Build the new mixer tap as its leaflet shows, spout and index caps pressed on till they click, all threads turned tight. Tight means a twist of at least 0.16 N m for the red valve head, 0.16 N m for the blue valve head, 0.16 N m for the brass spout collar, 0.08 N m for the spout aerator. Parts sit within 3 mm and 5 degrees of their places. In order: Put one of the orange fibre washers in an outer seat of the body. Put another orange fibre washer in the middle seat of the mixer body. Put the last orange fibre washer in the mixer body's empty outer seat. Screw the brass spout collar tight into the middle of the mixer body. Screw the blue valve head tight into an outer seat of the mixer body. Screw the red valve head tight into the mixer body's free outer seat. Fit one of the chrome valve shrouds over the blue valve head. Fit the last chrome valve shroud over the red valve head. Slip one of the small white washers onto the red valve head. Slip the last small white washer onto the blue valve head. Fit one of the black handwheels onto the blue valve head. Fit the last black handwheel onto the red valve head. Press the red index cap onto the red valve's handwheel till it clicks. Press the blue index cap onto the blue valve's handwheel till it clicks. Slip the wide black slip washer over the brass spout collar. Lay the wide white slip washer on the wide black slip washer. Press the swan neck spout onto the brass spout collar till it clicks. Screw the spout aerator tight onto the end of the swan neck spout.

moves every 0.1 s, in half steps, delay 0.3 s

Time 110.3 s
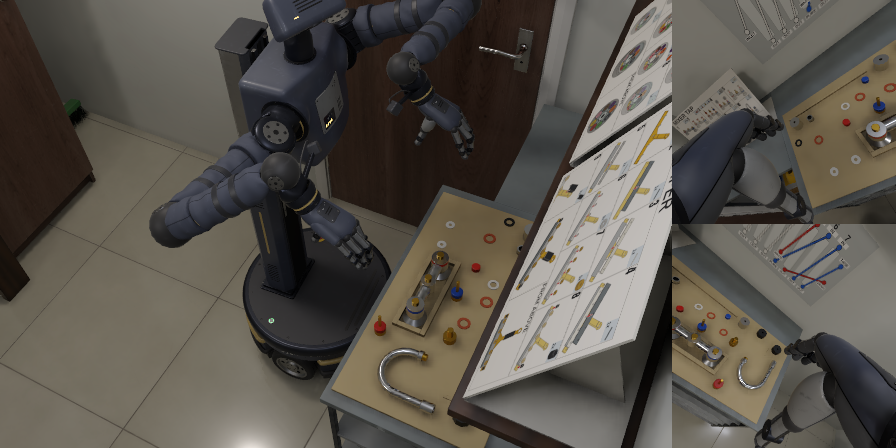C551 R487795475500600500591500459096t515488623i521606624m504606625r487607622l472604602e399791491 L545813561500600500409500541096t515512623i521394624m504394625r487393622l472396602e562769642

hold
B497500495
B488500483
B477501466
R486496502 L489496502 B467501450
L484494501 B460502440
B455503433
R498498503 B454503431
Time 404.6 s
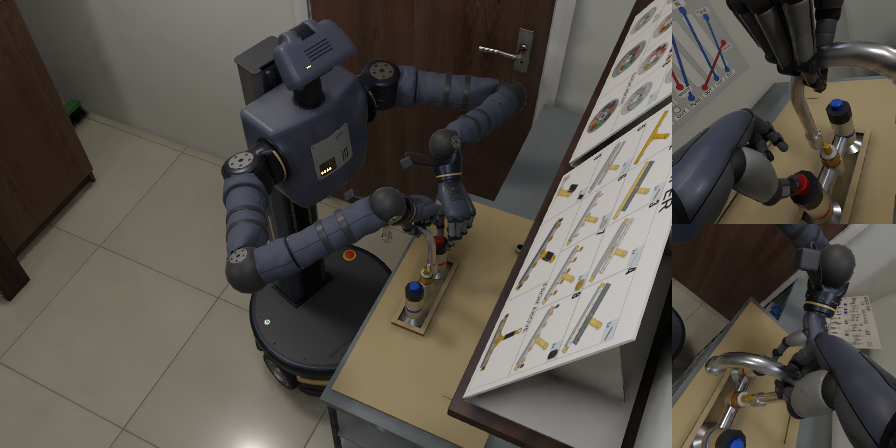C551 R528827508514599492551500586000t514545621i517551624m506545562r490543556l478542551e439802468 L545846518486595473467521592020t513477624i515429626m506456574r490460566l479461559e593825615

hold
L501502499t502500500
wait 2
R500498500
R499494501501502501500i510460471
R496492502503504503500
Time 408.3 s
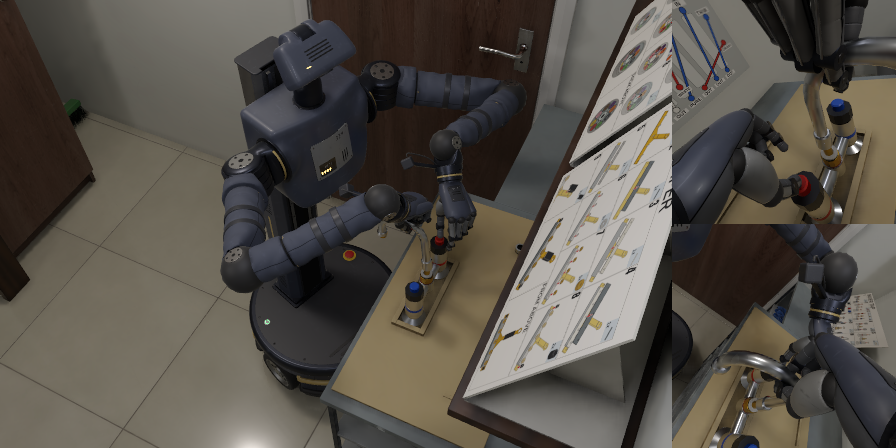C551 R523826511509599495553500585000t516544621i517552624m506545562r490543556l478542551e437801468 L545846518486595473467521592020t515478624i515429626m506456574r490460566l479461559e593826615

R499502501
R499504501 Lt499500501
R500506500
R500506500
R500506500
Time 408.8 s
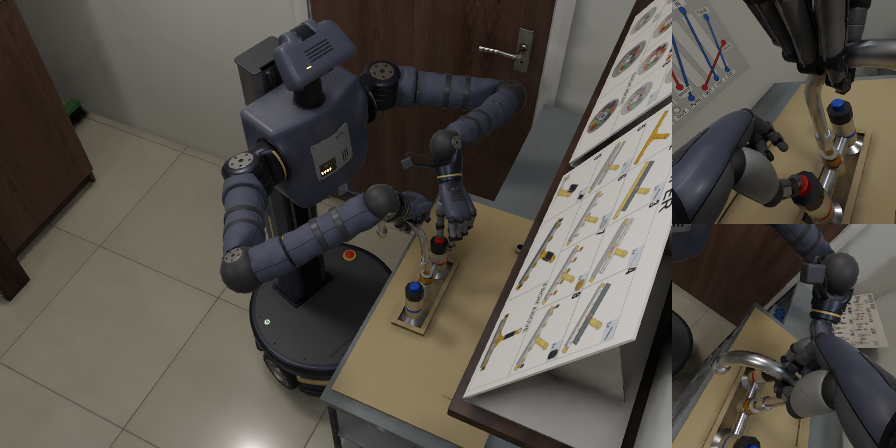C551 R523827511509599495553500585000t516544621i517552624m506545562r490543556l478542551e437801468 L545846518486595473467522592020t515478624i515429626m506456574r490460566l479461559e593826615

R500506500 Lt499501500
hold
hold
hold
R504498498t508533479 L499492504496500510500t499503500i500499500
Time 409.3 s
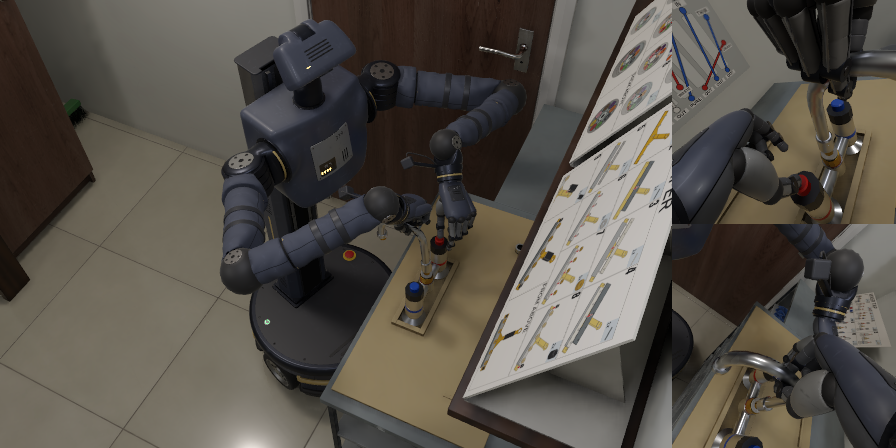C551 R523829511509599495553500585000t516544621i517552624m506545562r490543556l478542551e437802468 L545846518486595473467521592020t515477625i515429626m506456574r490460566l479461559e593826615

R507498495 L498484509491500522500
R510498495 L498478511489498530500t500501500
R510498495i511458468 L492478515489498536500
R510500495 L485480516488498538500
R508502494 L478482516487496542500
R505504497 L473486516487496545500
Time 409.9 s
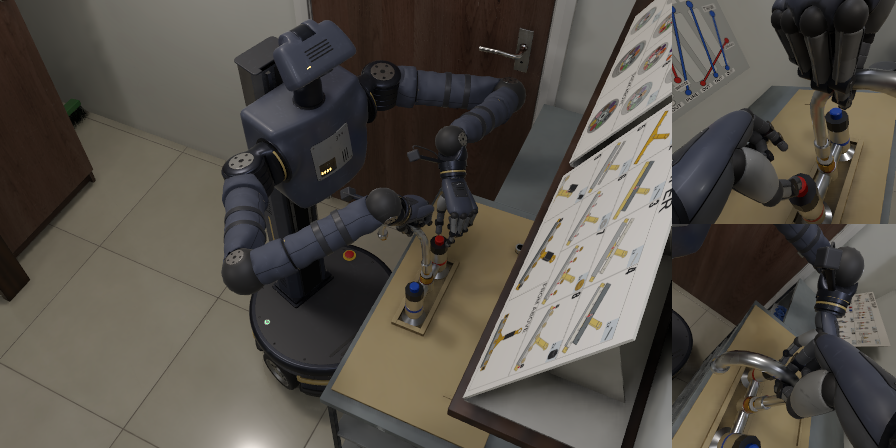C551 R525828510509599495553500585000t516544621i517552624m506545562r490543556l478542551e438802468 L544842519470590467462520590022t514480625i515428626m506456574r490460566l479461559e593829623

R503506500 L467488513486498546500
R500506500 L461492511485498548500
R500504500 L457498510486498549500
R500504500t509533480 L452502506486496549500e485550516
L449506500485496548500
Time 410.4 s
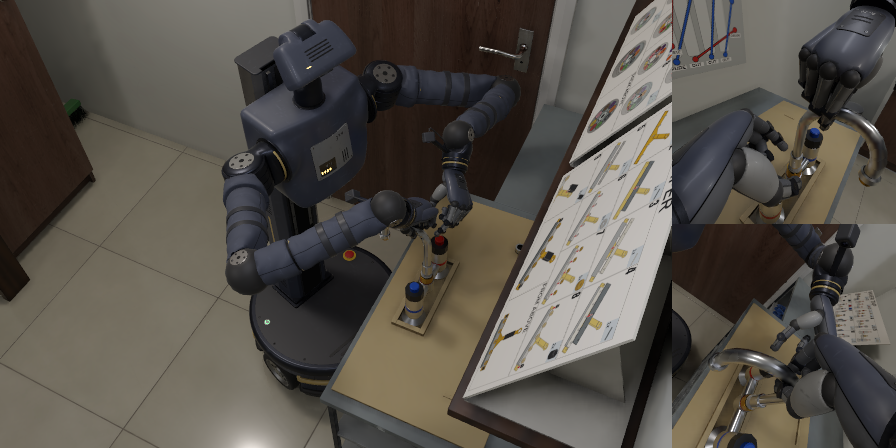C551 R526830509509599495553500585000t516544621i517552624m506545562r490543556l478542551e439803468 L534837523436562455452513586022t515479625i515428626m506456574r490460566l479461559e591838632

L446508495486498546500
L448510492488498540500
L452510487492498527500
L455508484495498514500
L459506483
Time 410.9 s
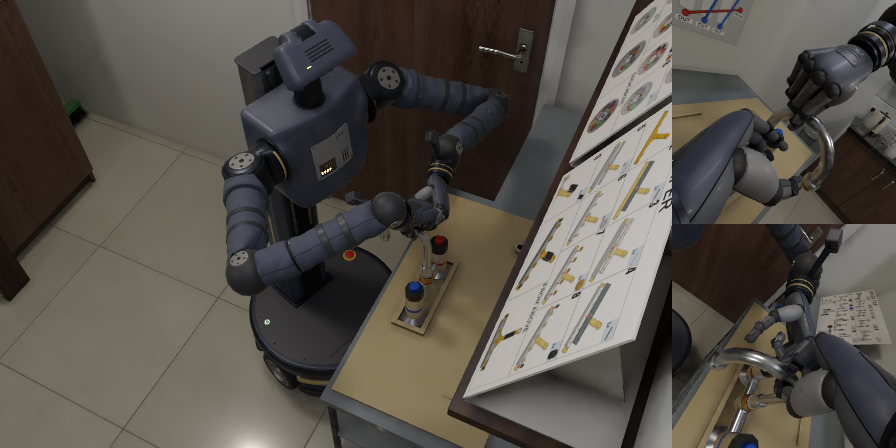C551 R526831509509599495553500585000t516544621i517552624m506545562r490543556l478542551e439803468 L521837523419527448446503584022t515479625i515428626m506456574r490460566l479461559e585856632

L469506483499500501500
L482504490
hold
hold
hold
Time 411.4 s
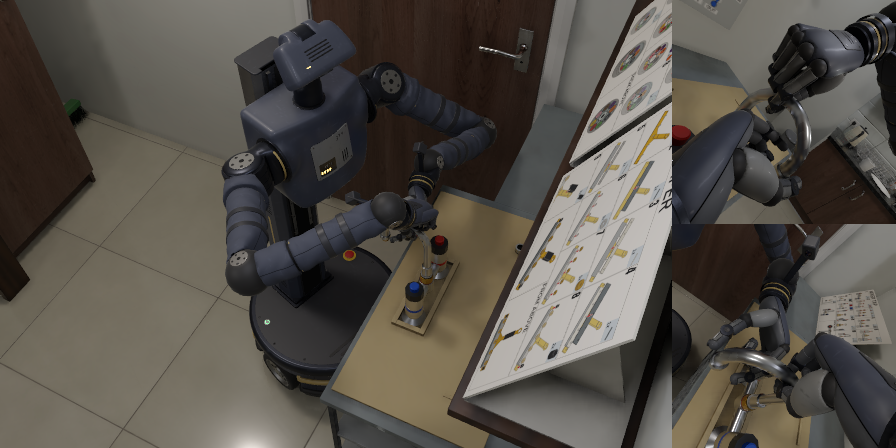C551 R526831509509599495553500585000t516544621i517552624m506545562r490543556l478542551e439803468 L511839518417517446445500584022t515479625i515428626m506456574r490460566l479461559e578868624

Rt508531482i510460471 L493502499
Rt507524488i508465478 L484504497501500499500t501494500i500505500
Rt507520491i507469482 L484504497i500506500
Rt506518492i506472485 L489502498t500494500
Rt506519492i505475487 Lt500495500i500506500
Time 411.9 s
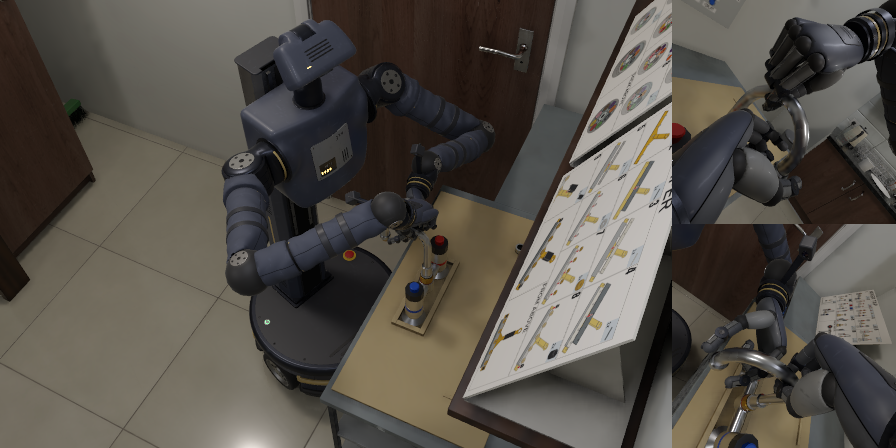C551 R526831509509599495553500585000t516544621i517552624m506545562r490543556l478542551e439803468 L510839518417517446445500584022t515479625i515428626m506456574r490460566l479461559e577869622

Rt505518493i504478489 Lt500495500i500506500
Rt505517493 Lt500495500i500506500
R500500500t504513495i503484492 Lt500495500i501507500
R500502500t501505499i500495498 Lt500495500i501506500
Rt500499500i500501500 Lt500495500i501506500
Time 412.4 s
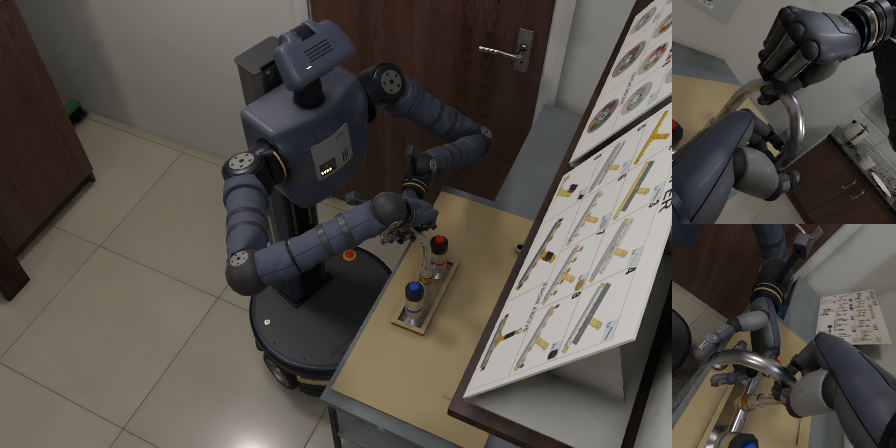C551 R526831509509599495553500585000t516540623i518550624m506545562r490543556l478542551e439803468 L508839518417518446445500584007t515469625i516438626m506456574r490460566l479461559e576870621

Rt500498500i500502500 L500500500500498500500t500495500i501506500
Rt501497500i500503500 Lt499495499i500506499
Rt500496500i499504500 Lt500496499
Rt500488500i498515500m500499505r500498504l500499502 Lt501488496i502513495m500500498r500499498l500500499
R499500501500498500500t499490501i498514501m500499504r500499503l500498505 Lt502480493i503519492m500500497r500500497l500500497
